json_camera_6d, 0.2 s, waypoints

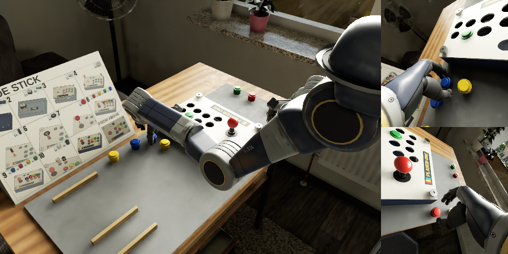R 278 7 1031, -2 78 62, -23 -61 76, 45, tips 14 17 124, 23 77 126, 6 77 125, -10 40 66, -22 39 60. L -129 31 1059, -2 78 62, 3 62 -78, 36, tips 15 -21 125, 24 -71 126, 7 -72 126, -10 -40 66, -22 -39 60. Base. Camera 715, 2 -78 -62
{"right": {"position": [0.278, 0.007, 1.031], "rotation": [-0.973, 0.131, -0.191, -0.231, -0.608, 0.759], "gripper": 0.045, "thumb": [0.014, 0.017, 0.124], "index": [0.023, 0.077, 0.126], "middle": [0.006, 0.077, 0.125], "ring": [-0.010, 0.040, 0.066], "little": [-0.022, 0.039, 0.060]}, "left": {"position": [-0.129, 0.031, 1.059], "rotation": [0.999, 0.001, 0.034, 0.026, 0.622, -0.783], "gripper": 0.036, "thumb": [0.015, -0.021, 0.125], "index": [0.024, -0.071, 0.126], "middle": [0.007, -0.072, 0.126], "ring": [-0.010, -0.040, 0.066], "little": [-0.022, -0.039, 0.060]}, "base": [0.000, 0.000, 0.000]}

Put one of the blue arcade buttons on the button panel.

{"right": {"position": [0.278, 0.007, 1.031], "rotation": [-0.973, 0.132, -0.191, -0.231, -0.608, 0.759], "gripper": 0.045, "thumb": [0.014, 0.017, 0.124], "index": [0.023, 0.077, 0.126], "middle": [0.006, 0.077, 0.125], "ring": [-0.010, 0.040, 0.066], "little": [-0.021, 0.039, 0.060]}, "left": {"position": [-0.129, 0.032, 1.059], "rotation": [0.999, -0.001, 0.034, 0.027, 0.621, -0.784], "gripper": 0.023, "thumb": [0.015, -0.026, 0.125], "index": [0.024, -0.064, 0.126], "middle": [0.007, -0.066, 0.126], "ring": [-0.010, -0.040, 0.066], "little": [-0.021, -0.039, 0.060]}, "base": [0.000, 0.000, 0.000]}
